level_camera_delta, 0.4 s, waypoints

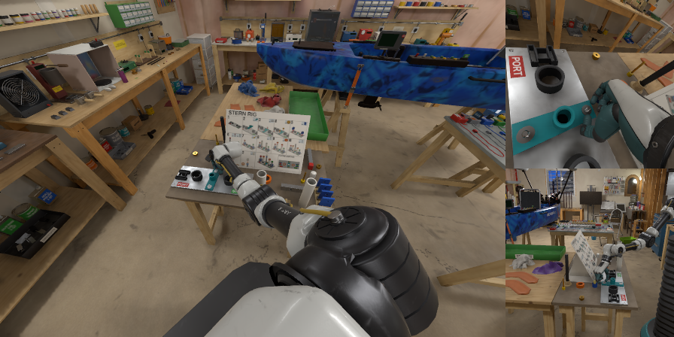R -192 670 605, -16 98 -14, -58 2 82, 14, tips 17 27 107, 17 67 108, 7 44 68, -10 41 60, -21 40 55. Base. Head -41 47. Camera 1546, 0 73 68, 100 0 0

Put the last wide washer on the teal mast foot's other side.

R502492501500500500504t499497499i499502500m500499506r500500502l500499503 B500500500 E501500
